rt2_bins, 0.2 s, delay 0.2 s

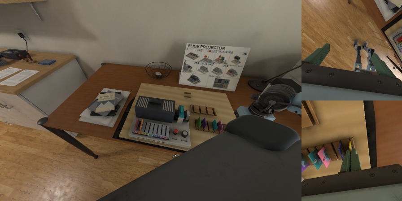R 223 -533 67, -1 -1 -100, -58 -81 1, 2. L 397 304 401, 0 0 -100, 0 -100 0, 110. Base. Head -24 47. Camera 180 -33 521, 62 -28 -73, -41 -91 0

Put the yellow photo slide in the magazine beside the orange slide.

0 133 134 161 128 128 128 247 128 128 128 128 128 128 0 128 128 128 128 128
